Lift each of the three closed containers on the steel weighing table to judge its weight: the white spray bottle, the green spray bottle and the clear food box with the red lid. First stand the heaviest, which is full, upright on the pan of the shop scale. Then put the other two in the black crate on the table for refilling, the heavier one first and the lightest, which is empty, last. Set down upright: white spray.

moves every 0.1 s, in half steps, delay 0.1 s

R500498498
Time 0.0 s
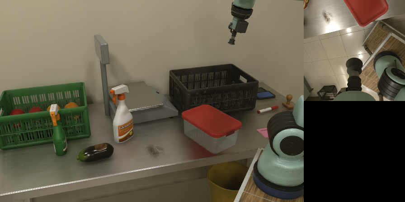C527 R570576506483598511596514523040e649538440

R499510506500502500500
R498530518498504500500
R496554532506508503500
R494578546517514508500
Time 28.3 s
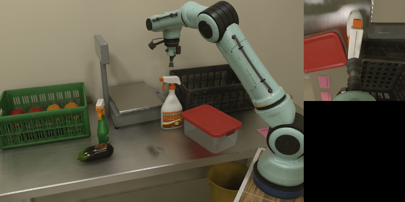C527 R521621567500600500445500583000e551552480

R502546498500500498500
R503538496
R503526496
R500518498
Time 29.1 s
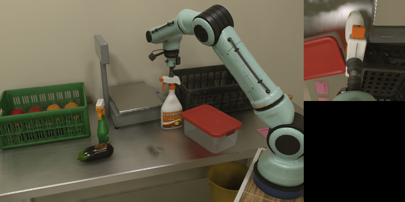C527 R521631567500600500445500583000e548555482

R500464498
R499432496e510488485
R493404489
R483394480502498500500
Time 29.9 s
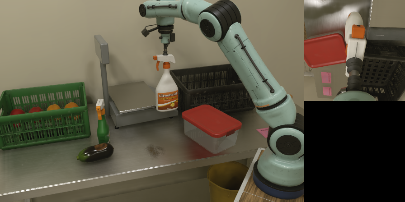C527 R512598563500600500442500581000e551551478

R431446545504496503500
R431470563504494503500
R430492567504496503500
R441516563505498505500
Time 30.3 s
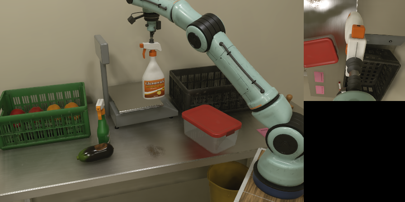C527 R496592575499600502439498579000e542569497

R453532552507498507500
R471536533
R486538514500500500500
R496526501
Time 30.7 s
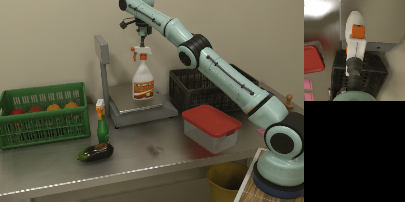C527 R489601583496600504439494579000e539584508

R500516498500500498500
R503500496500500498500
hold
R502498498
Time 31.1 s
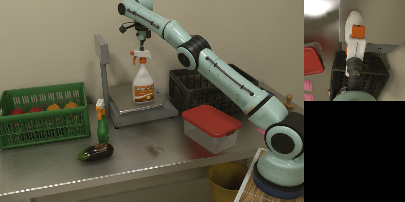C527 R488604584497600504439495579000e539585508

hold
R503502496500500500530
hold
hold
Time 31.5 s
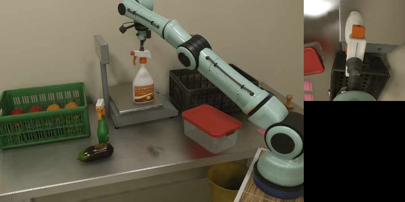C527 R489604583497600504439495579040e539583507

hold
R502494498
R501474496504500503500
R495454489507500505500
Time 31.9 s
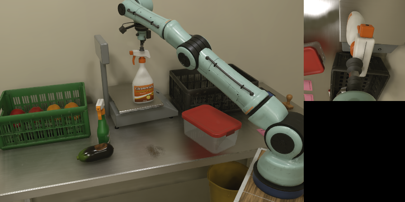C527 R488603583496600505439494579040e539583507

R480444467511496510500
R464448449514492514500
R460464440521490521500
R463484445529490528500
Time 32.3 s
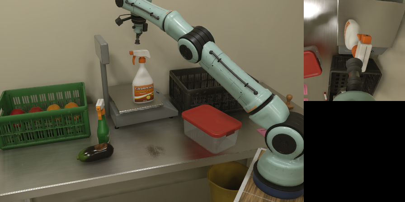C527 R481593575485598515436479574040e539568492

R465492445532490533500
R458500440537488539500
R451508431541484544500
R444520420535480537500
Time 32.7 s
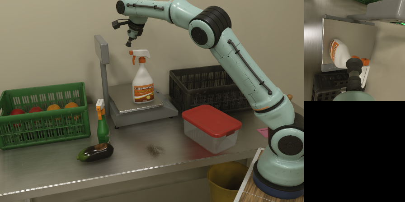C527 R472593561456582537441443557040e547550467

R437534415525478524500
R434546417503478494500
R440548423482480467500
R446550434472482452500
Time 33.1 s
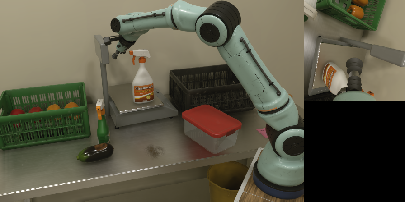C527 R458603544452582532432442545040e544551460

R455550446469484445500
R460554450467486443500
R462558453469486445500
R473560460477490459500
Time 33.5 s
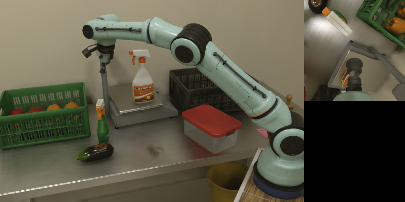C527 R447615532488599507411486544040e526572470

R482560471485494474500
R490546483494496487500
R499532494
R502512498
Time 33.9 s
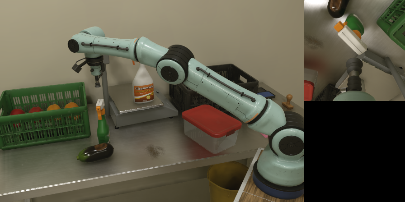C527 R445626528501600500409501542040e520583473

hold
hold
hold
R502512498500500502460
R504528499
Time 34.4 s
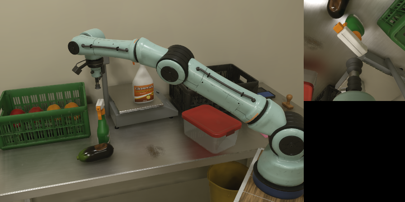C527 R445628528500600500409500542040e520583473

R504542499
R502548498
R503546496
R502536498
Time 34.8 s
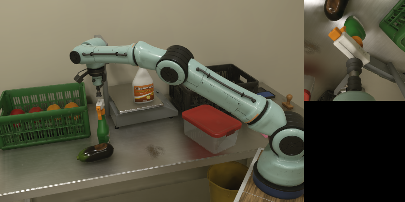C527 R445638528500600500409500542000e519583472

R502524498
R502516498
hold
hold
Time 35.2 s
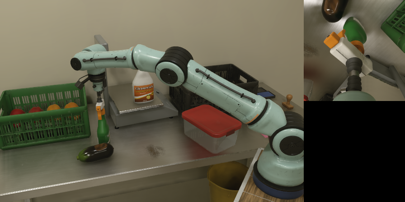C527 R445642528500600500409500542000e519584471

R502482500
R502460500500500500500
R504424501
R510398501
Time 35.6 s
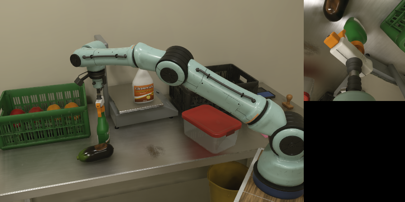C527 R445634528500600499409500542000e520583472

R523386507500498500500
R537390513
R554404521500498502500
R569414525502496502500
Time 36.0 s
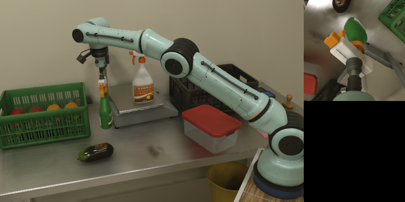C527 R452612531500600499409500541000e526575475

R583426531
R588436534500498500500e547442494
R592444538500496498500
R591452540
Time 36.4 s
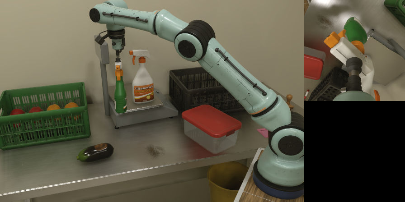C527 R471598539500600499408500538000e536562474

R595458545500498500500
R595462547500496502500
R596466553502496500500
R594470555502496498500
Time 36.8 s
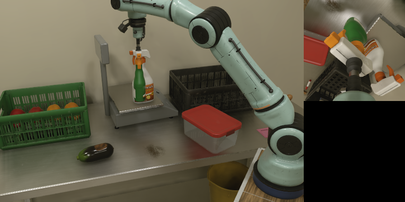C527 R492591550499600500407500536000e547553476

R593476557500496500500
R591480559
R591482563500498500500
R588484564502496498500
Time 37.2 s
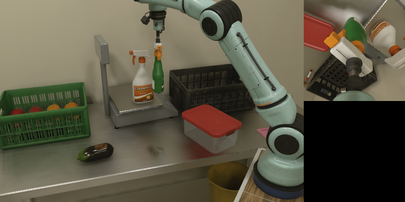C527 R512588564500600499406500534000e555550482

R588488566502496500500
R586492568
R586494570500498500500
R584496570
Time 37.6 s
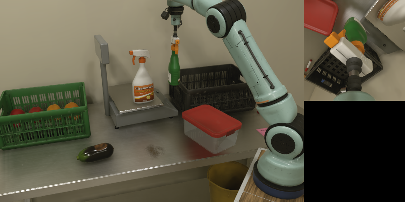C527 R530587579499600499405500532000e561552492

R583500572
R581502575502498500500
R577508577
R571516576
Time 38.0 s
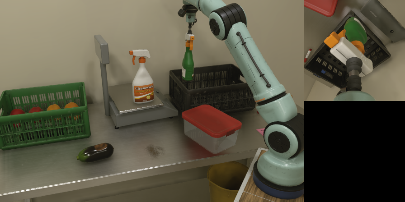C527 R548588596499600500405500530000e566559507

R553534572
R532552563
R502574543
R481592520
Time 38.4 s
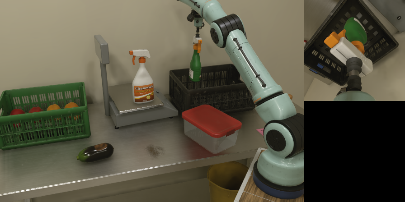C527 R555601610500600500405500530000e568570519

R477600505
R486602500e472514496
R494596497
R497588496
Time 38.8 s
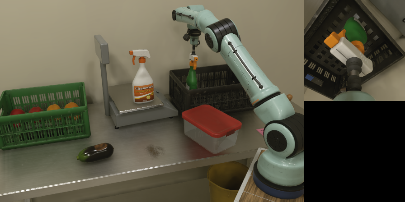C527 R551624612499600500405499530000e563572519

R499570496
R501556496
R503536496
R500520498
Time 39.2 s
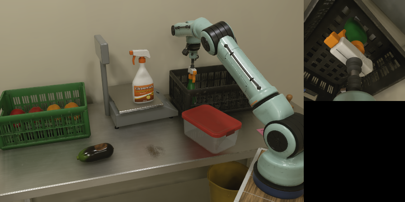C527 R551638611500600500405500530000e561575519

R500506498
hold
hold
R501508496498500500530
hold
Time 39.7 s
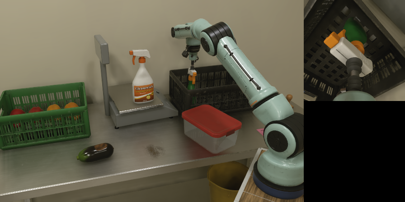C527 R551639611500600500405500530000e560575520

hold
R502506498
hold
hold
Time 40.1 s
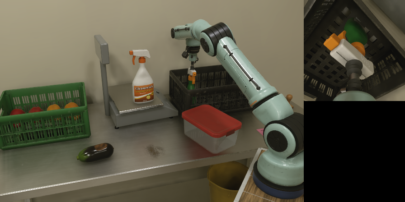C527 R551640611500600499405500530040e560576520

R501486494
R501464492
R505444476508500503500
R511436449521500507500
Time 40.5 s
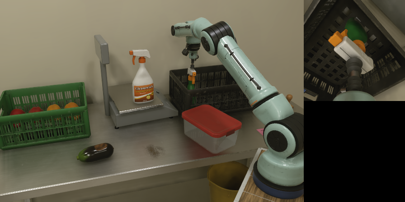C527 R552634610499600501405499530040e561571516

R513440421539500513500e503384373
R517456405552498519500e517378345
R522472398558498520500
R525484388556500520500
